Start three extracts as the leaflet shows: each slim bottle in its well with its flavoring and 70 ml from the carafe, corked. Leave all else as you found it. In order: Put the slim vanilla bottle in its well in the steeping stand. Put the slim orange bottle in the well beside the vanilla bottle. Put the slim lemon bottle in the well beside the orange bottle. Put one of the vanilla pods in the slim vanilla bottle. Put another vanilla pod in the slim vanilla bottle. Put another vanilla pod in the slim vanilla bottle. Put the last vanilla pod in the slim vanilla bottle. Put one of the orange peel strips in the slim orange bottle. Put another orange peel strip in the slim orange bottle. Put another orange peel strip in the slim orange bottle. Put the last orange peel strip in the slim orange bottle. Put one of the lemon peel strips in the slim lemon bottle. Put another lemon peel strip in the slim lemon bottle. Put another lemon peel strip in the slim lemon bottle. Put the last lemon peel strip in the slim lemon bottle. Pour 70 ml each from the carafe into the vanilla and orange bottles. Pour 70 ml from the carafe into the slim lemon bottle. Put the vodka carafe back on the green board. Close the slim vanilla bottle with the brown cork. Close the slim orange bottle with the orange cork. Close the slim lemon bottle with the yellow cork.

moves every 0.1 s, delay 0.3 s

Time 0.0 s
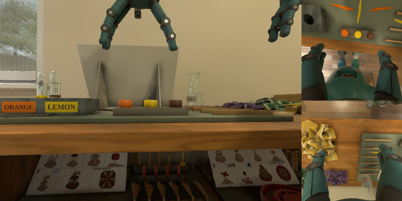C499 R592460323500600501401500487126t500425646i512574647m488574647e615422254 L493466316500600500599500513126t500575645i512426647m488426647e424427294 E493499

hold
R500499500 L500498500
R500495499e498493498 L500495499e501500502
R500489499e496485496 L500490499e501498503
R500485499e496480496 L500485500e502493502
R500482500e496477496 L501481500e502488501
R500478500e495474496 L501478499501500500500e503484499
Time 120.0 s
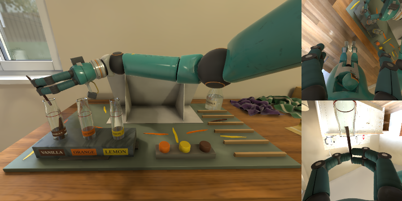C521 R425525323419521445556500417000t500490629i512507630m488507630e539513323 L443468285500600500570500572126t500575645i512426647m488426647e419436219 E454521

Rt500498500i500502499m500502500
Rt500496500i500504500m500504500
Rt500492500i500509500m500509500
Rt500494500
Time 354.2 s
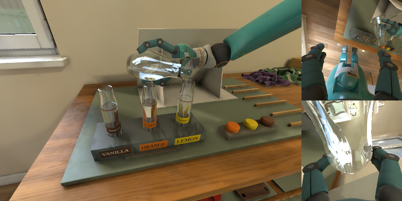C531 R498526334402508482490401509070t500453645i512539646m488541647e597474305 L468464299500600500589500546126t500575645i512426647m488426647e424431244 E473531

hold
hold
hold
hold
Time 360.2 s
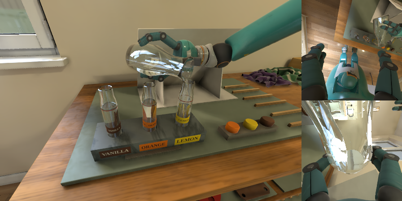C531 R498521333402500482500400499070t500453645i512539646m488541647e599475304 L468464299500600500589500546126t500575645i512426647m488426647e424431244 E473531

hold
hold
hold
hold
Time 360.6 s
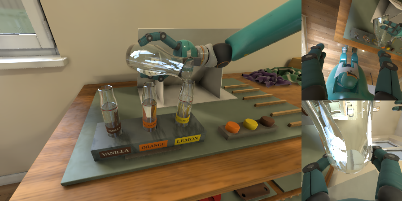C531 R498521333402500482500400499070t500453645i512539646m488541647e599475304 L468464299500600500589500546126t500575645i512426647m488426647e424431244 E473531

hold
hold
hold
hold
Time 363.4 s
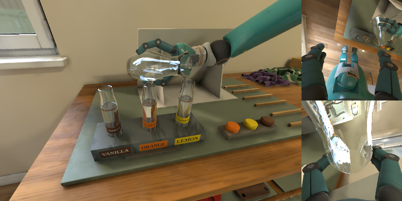C531 R498527334403513481484402515070t500453645i512539646m488541647e597472305 L468464299500600500589500546126t500575645i512426647m488426647e424431244 E473531

hold
hold
hold
hold
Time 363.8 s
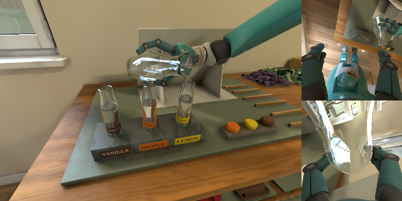C531 R498527334403513481484402515070t500453645i512539646m488541647e597472305 L468464299500600500589500546126t500575645i512426647m488426647e424431244 E473531

R502498499498500500500
R506497499496501501500
R514495499493503501500
R521494498489504502500
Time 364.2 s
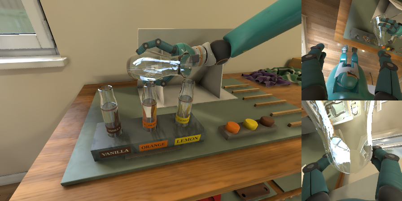C531 R498526334403512481485402516070t500453645i512539646m488541647e597472305 L468464299500600500589500546126t500575645i512426647m488426647e424431244 E473531

R530494497487504503500
R536496496485505503500
R540498497485506503500e521493487
R542500498485507503500
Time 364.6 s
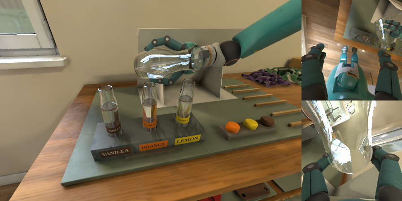C531 R507524333401507485489406531070t500453645i512539646m488541647e604471302 L468464299500600500589500546126t500575645i512426647m488426647e424431244 E473531

R543501498485507503500
R542501498485507503500
R543502499485507503500
R542503501486508503500
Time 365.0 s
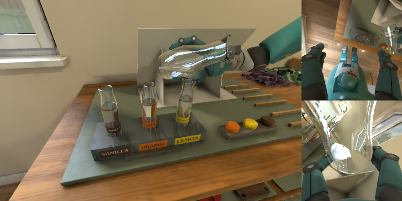C531 R525523332400500495498415552070t500453645i512539646m488541647e613468296 L468464299500600500589500546126t500575645i512426647m488426647e424431244 E473531

R541503502486508503500
R539503502486508503500
R539504503486509502500
R538504504486509502500
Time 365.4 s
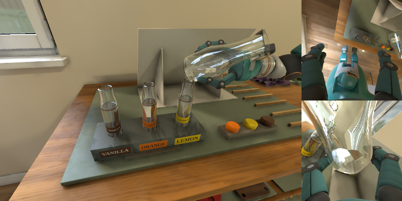C531 R545525333401495509510430571070t500453645i512539646m488541647e620467289 L468464299500600500589500546126t500575645i512426647m488426647e424431244 E473531

R537504506486509502500
R535504508487510502500
R534505509487510502500e504497495
R532505509487510502500e502496497
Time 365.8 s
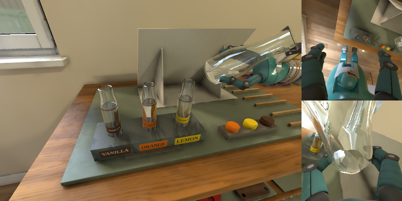C531 R560526335403495522521444581070t500453645i512539646m488541647e625465284 L468464299500600500589500546126t500575645i512426647m488426647e424431244 E473531

R531505511487511501500e503496496
R530504513487511501500e505498494
R529506514487511501500e504499495
R528505515488511501500
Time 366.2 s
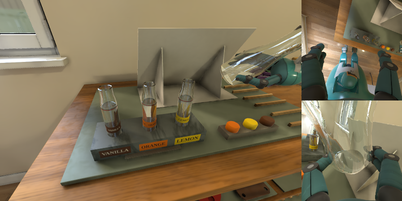C531 R575528339407498537535462585070t500453645i512539646m488541647e626464282 L468464299500600500589500546126t500575645i512426647m488426647e424431244 E473531

R526505517488512500500
R524506517488512500500
R523506519488512500500
R523506521488512499500
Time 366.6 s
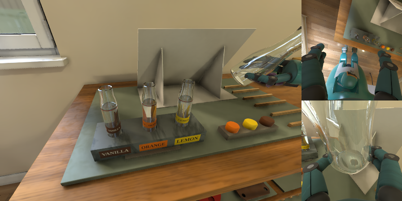C531 R587532346415505552550479584070t500453645i512539646m488541647e628463280 L468464299500600500589500546126t500575645i512426647m488426647e424431244 E473531

R521506522489512499500
R520507523489513498500
R518507525489513498500
R518507527489513498500
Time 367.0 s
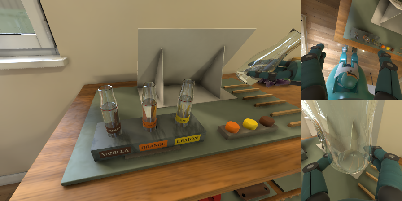C531 R597535355425516565564492576070t500453645i512539646m488541647e628462280 L468464299500600500589500546126t500575645i512426647m488426647e424431244 E473531

R517507527490513497500
R516508528490514497500
R514508530490514497500
R513508531491513496500
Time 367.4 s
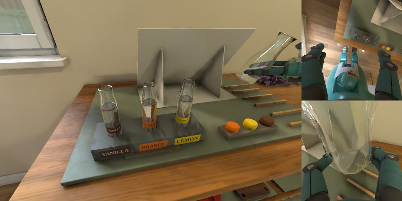C531 R606539367440529574578501563070t500453645i512539646m488541647e627462281 L468464299500600500589500546126t500575645i512426647m488426647e424431244 E473531

R513509532491513496500
R513510533491514495500e487506516
R512511534492514495500e482507519
R511512534492514495500
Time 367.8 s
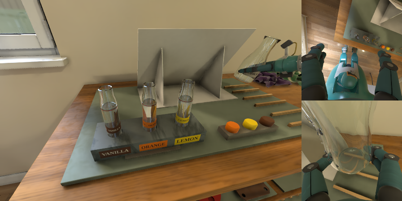C531 R612543381457543579589506546070t500453645i512539646m488541647e624464285 L468464299500600500589500546126t500575645i512426647m488426647e424431244 E473531

R510513532493513495500
R508514528494511495500
R505510520496508496500
R503506512498505497500
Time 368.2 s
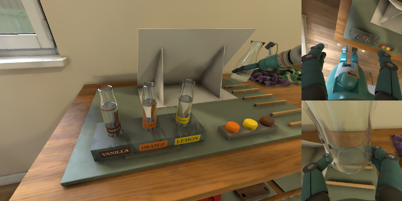C531 R618549396476555580596503526070t500453645i512539646m488541647e615469294 L468464299500600500589500546126t500575645i512426647m488426647e424431244 E473531

R502502505
hold
hold
hold
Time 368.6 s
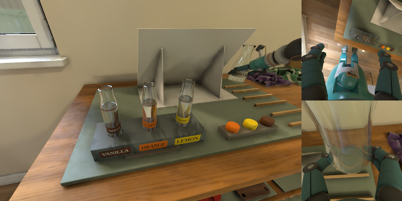C531 R619553402485559579598501519070t500453645i512539646m488541647e609474298 L468464299500600500589500546126t500575645i512426647m488426647e424431244 E473531

R500501499
R500504499
R500506500500500501500
R500507500
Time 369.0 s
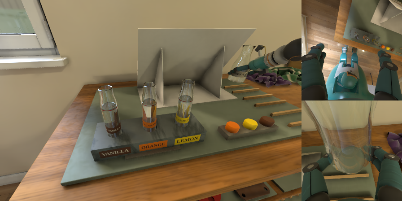C531 R619553402485559579598500518070t500453645i512539646m488541647e609474298 L468464299500600500589500546126t500575645i512426647m488426647e424431244 E473531

R500506500
R500504500
hold
hold
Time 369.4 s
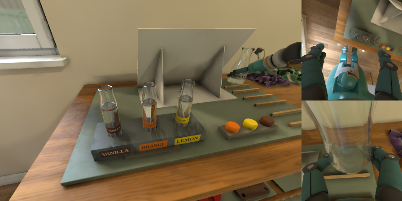C531 R619556402484559579598501518070t500453645i512539646m488541647e608477299 L468464299500600500589500546126t500575645i512426647m488426647e424431244 E473531

hold
R500500499
R500502499
R500504500
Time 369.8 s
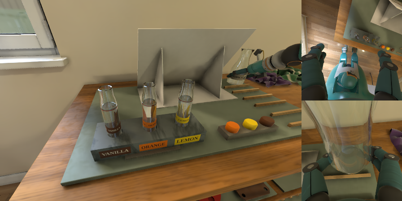C531 R619557402484559579598501519070t500453645i512539646m488541647e608478299 L468464299500600500589500546126t500575645i512426647m488426647e424431244 E473531

R500504500
R500499500
hold
hold
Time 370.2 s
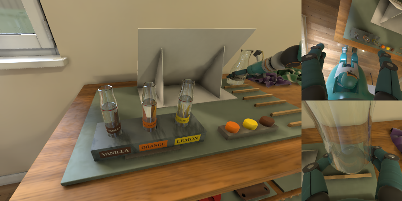C531 R619558402484559579598501519070t500453645i512539646m488541647e607479299 L468464299500600500589500546126t500575645i512426647m488426647e424431244 E473531

hold
hold
hold
Rt500530495m500475496
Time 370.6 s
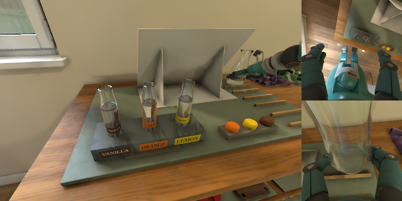C531 R619558402485559579598501518070t500453645i512539646m488541647e607479299 L468464299500600500589500546126t500575645i512426647m488426647e424431244 E473531

R500500500t500515499i500489499m500488499
Rt500499500i500500501m500500501
Rt500498500i500502500m500502500
Rt500498500i500503500m500503500
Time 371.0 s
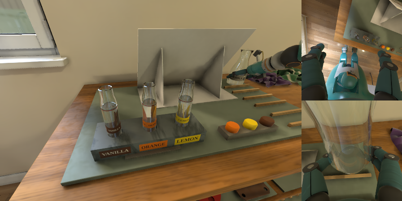C531 R619558402485559579598501518070t500453645i512539646m488541647e607479299 L468464299500600500589500546126t500575645i512426647m488426647e424431244 E473531

Rt500497500i500504500m500504500
Rt500493500i500511500m500509500
Rt500486500i500517500m500515500
Rt500491500
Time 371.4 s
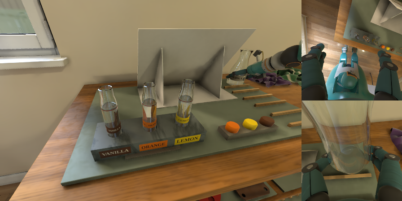C531 R619558402484559579598501518077t500450645i512543647m488545647e607479299 L468464299500600500589500546126t500575645i512426647m488426647e424431244 E473531

hold
hold
hold
hold
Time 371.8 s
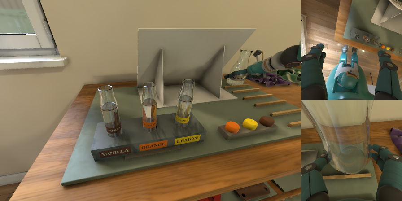C531 R619558402484559579598501519103t500439645i512558647m488559647e607479299 L468464299500600500589500546126t500575645i512426647m488426647e424431244 E473531

hold
hold
hold
hold
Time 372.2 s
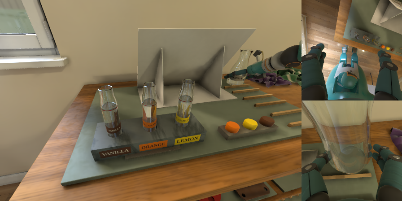C531 R619558402484559579598501519103t500439645i512559647m488559647e607479299 L468464299500600500589500546126t500575645i512426647m488426647e424431244 E473531

hold
hold
hold
R501497498
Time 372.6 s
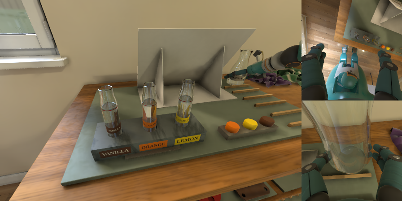C531 R619558402484559579598501519103t500439645i512559647m488559647e607479299 L468464299500600500589500546126t500575645i512426647m488426647e424431244 E473531

R502493494
R503487488
R502482482500499500500t500506501i500497500m500497500
R501477476498499498500t500514501i500489500m500489500
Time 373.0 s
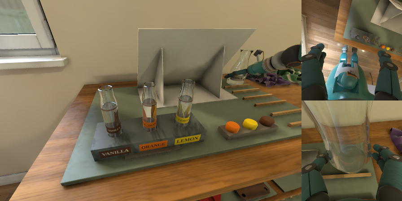C531 R620556401485559579598501518103t500439645i512559647m488559647e609477298 L468464299500600500589500546126t500575645i512426647m488426647e424431244 E473531

R498474470496498497500t500513500i500489500
R491476463494497495500i500489500m500489500
R487481460492496494500i500489500m500489500
R487488468493497495500t500503500i500489500m500489500
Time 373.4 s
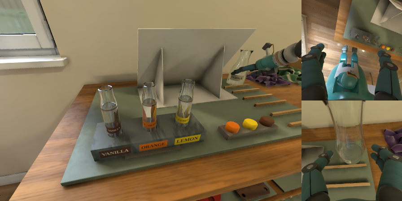C531 R620546389486562577598498520081t500451646i512549647m488550647e619463290 L468464299500600500589500546126t500575645i512426647m488426647e424431244 E473531

R490496479495498497500t500505500i500488500m500489500
R491499484496498497500t500508500i500490500m500489500e501488494 Le500500500
R492498485496498497500t500509500i500495500m500495500
R492498485496498497500t500507500i500499500m500499500
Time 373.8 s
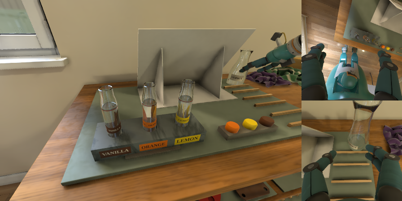C531 R616542378487569571597494523067t500455646i512538647m488539647e626452280 L468464299500600500589500546126t500575645i512426647m488426647e424431244 E473531

R492500483495498497500t500507499i500493499m500493499
R487499474492497496500t500505500i500498500m500498500
R480499461488496494500t500506499i500495499m500495499
R478499453485496494500t500502500i500501500m500501500e515503473
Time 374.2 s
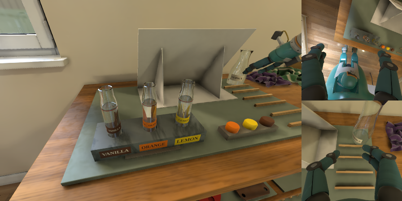C531 R612541371489574567596491526051t500464645i512532647m488532647e627449276 L468464299500600500589500546126t500575645i512426647m488426647e424431244 E473531

R481499452485496494500e509499480
R487502452484495494500e507495483
R493506452483495495500
R500505454483495496500
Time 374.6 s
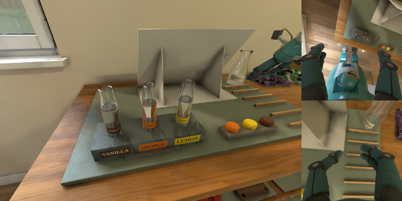C531 R603541352492586551594489533044t500468645i512530646m488530646e633449265 L468464299500600500589500546126t500575645i512426647m488426647e425431244 E473531

R509507453482495497500
R517508454483495497500
R523509456484495497500
R525509462487496497500e505501483
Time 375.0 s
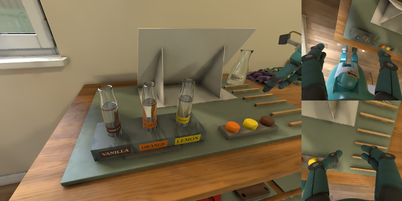C531 R603543330495596527590492543045t500468645i512530646m488531647e636448258 L468464299500600500589500546126t500575645i512426647m488426647e424431244 E473531

R524508468489496498500e505502485
R518505477492497499500
R512503486494498499500
R506503492
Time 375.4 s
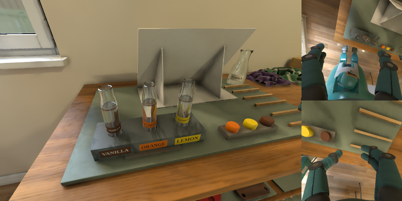C531 R613547313498600507586498550045t500468645i512530646m488531647e638448251 L468464299500600500589500546126t500575645i512426647m488426647e424431244 E473531

hold
hold
hold
hold
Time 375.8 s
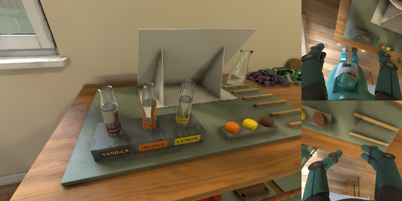C531 R616549308498600502586501552045t500468645i512530646m488531647e639448249 L468464299500600500589500546126t500575645i512426647m488426647e424431244 E473531

B497501508
B491503523
B484505541
B479507554
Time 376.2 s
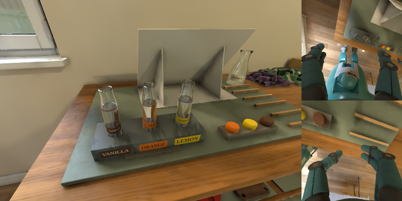C531 R615549310498600502585501553045t500468645i512530646m488531647e638448250 L467464298500600500588500547126t500575645i512426647m488426647e424431243 E473531

B477507559
B478507557
B482505547
B488504533
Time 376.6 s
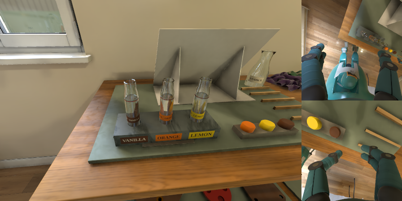C532 R607546314498600502582500557045t500468645i512530646m488531647e633446257 L460462296500600500586500551126t500575645i512426647m488426647e420429239 E473531

B495501514
hold
hold
hold
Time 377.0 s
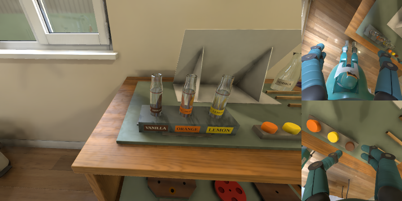C531 R614545315499600502585500552045t500468645i512530646m488531647e637444256 L466460305500600500589500546126t500575645i512426647m488426647e422427250 E473531

hold
hold
hold
hold
